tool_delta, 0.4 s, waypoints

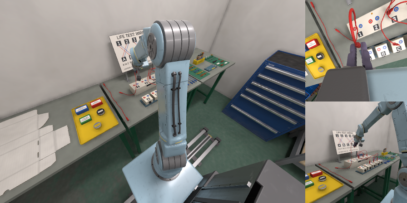R -118 392 649, -23 82 52, 91 -1 41, 11. Base. Camera 1497, 0 74 67, 100 0 0

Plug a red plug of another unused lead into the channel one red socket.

R520480591516521482489 B500500500
